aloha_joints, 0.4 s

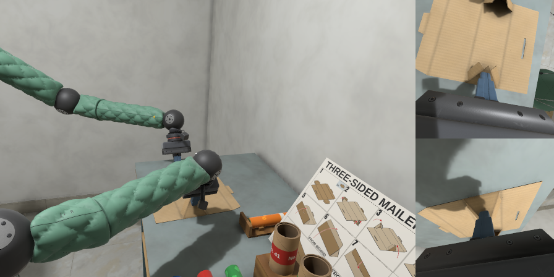R joints 40 41 -46 81 -103 76 -62, 845 -318 49, 4 47 -88, -100 9 0, 0. L joints 48 14 -57 70 -111 74 -56, 866 -99 48, -5 -46 -89, -100 9 1, 0. Torso joints 817. Base. Camera 517 -1076 602, 40 84 -37, 91 -42 5
[0.842, 0.251, -0.993, 1.219, -1.930, 1.292, -0.976, 0.00, 0.696, 0.710, -0.803, 1.412, -1.801, 1.324, -1.086, 0.00, 0.817, 0.000, 0.000, 0.000]

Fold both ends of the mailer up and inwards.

[0.844, 0.264, -0.990, 1.231, -1.924, 1.298, -0.976, 0.00, 0.697, 0.721, -0.799, 1.415, -1.794, 1.329, -1.092, 0.00, 0.817, 0.000, 0.000, 0.000]
